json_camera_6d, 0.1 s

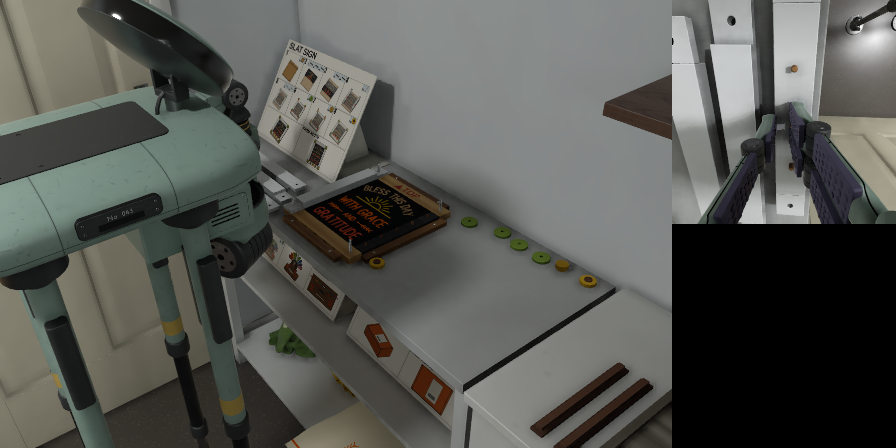R -227 -115 1673, 11 81 58, -81 41 -42, 14. Base. Camera 848, -5 -83 -55
{"arm": {"position": [-0.227, -0.115, 1.673], "rotation": [0.578, 0.425, -0.696, -0.809, 0.412, -0.420], "gripper": 0.014}, "base": [0.000, 0.000, 0.000]}

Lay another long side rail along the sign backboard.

{"arm": {"position": [-0.228, -0.113, 1.675], "rotation": [0.578, 0.425, -0.696, -0.808, 0.413, -0.419], "gripper": 0.015}, "base": [0.000, 0.000, 0.000]}
